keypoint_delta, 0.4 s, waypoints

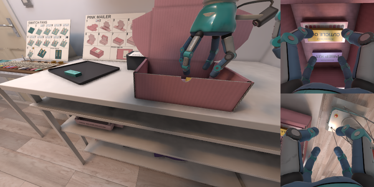R 210 16 109, 0 100 0, -67 0 -75, 46, tips 0 -30 123, 30 0 123, 0 29 123, -30 0 123. L 156 78 252, -1 100 0, 51 0 -86, 70, tips 0 42 124, 41 0 123, 0 -42 123, -42 0 123. Base. Head 12 32. Camera 955, 0 54 84, 100 0 0

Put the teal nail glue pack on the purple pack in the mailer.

R500499500502500503496500496i500500500m500500500r500500501 L410470510503500496497500504t500502500i503500500m500497500r497500500 B501500500
